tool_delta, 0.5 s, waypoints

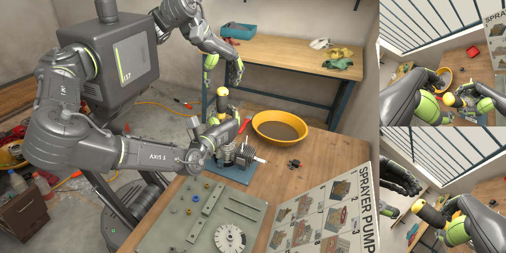R 89 402 619, -1 0 100, 100 -7 1, 18, tips 15 30 124, 23 65 124, 6 61 124, -10 43 56, -22 42 51. L 83 305 608, 2 100 5, -98 3 -18, 58, tips 15 -10 125, 21 -83 126, 4 -83 125, -13 -84 122, -27 -86 109. Base. Camera 1476, -1 60 80, 100 2 0

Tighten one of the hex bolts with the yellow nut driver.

R501501501500499500486t502525491i499491497m500484492r500499500l501499501 L500499532501500500501t500500500i500500500m500500500r500500500 B500500500
